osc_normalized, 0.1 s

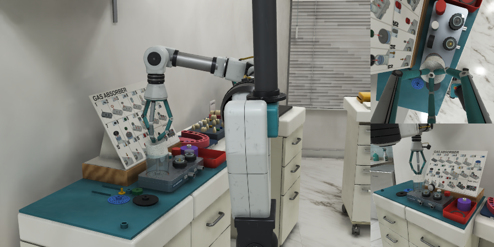R 390 -530 189, 3 0 -100, -87 50 -3, 12, tips 0 -13 197, 8 5 195, -14 5 198. Base. Camera -53 1100 665, 19 -95 -24, -98 -20 -1

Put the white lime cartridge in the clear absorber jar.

[-0.009, -0.001, -0.041, 0.000, 0.000, 0.000, 0.86, 0.000, 0.000, 0.000, 0.000, 0.000, 0.000, 0.000, 0.000, 0.000, 0.000, 0.000, 0.000]
